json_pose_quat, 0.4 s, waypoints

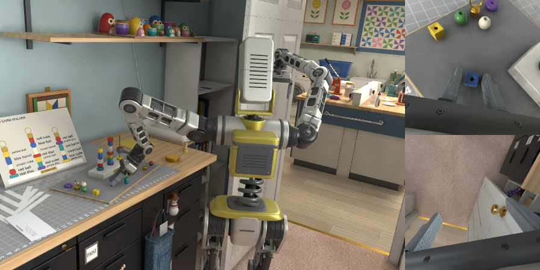R 471 -172 394, 0 0 -100, 0 100 0, 110. L 75 580 30, -22 63 -74, 94 33 0, 33. Base. Camera -1425 215 719, 96 -1 -29, 1 -100 7
{"right": {"position": [0.471, -0.172, 0.394], "rotation": [0.000, 0.000, 1.000, 0.000], "gripper": 0.110}, "left": {"position": [0.075, 0.580, 0.030], "rotation": [0.293, -0.539, -0.762, -0.208], "gripper": 0.033}, "base": [0.000, 0.000, 0.000]}

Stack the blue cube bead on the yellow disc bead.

{"left": {"position": [0.074, 0.580, 0.030], "gripper": 0.000}}
